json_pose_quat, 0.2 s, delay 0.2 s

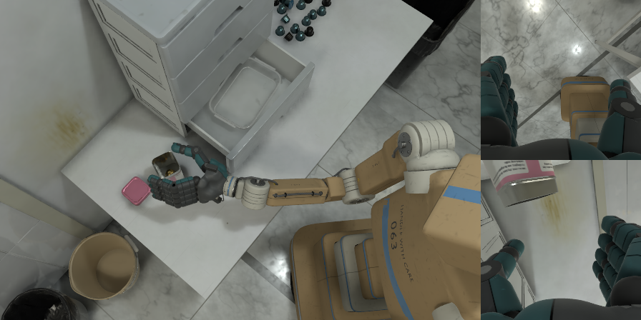R 678 -324 197, 91 -39 -9, 40 88 26, 121, tips 0 -75 181, 43 72 184, 14 72 184, -14 72 184, -43 72 184. L 657 242 126, 0 0 -100, 0 -100 0, 156, tips 0 97 180, 43 -93 183, 14 -93 183, -14 -93 183, -43 -93 183. Camera 507 95 1477, -3 -32 -95, -100 9 0
{"right": {"position": [0.678, -0.324, 0.197], "rotation": [0.673, 0.244, 0.696, -0.047], "gripper": 0.121, "thumb": [0.000, -0.075, 0.181], "index": [0.043, 0.072, 0.184], "middle": [0.014, 0.072, 0.184], "ring": [-0.014, 0.072, 0.184], "little": [-0.043, 0.072, 0.184]}, "left": {"position": [0.657, 0.242, 0.126], "rotation": [0.001, -1.000, 0.000, 0.001], "gripper": 0.156, "thumb": [0.000, 0.097, 0.180], "index": [0.043, -0.093, 0.183], "middle": [0.014, -0.093, 0.183], "ring": [-0.014, -0.093, 0.183], "little": [-0.043, -0.093, 0.183]}}

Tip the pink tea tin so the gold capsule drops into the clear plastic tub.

{"right": {"position": [0.668, -0.323, 0.150], "rotation": [0.557, 0.293, 0.769, -0.111], "gripper": 0.122, "thumb": [0.000, -0.076, 0.180]}, "left": {"position": [0.657, 0.243, 0.126]}}
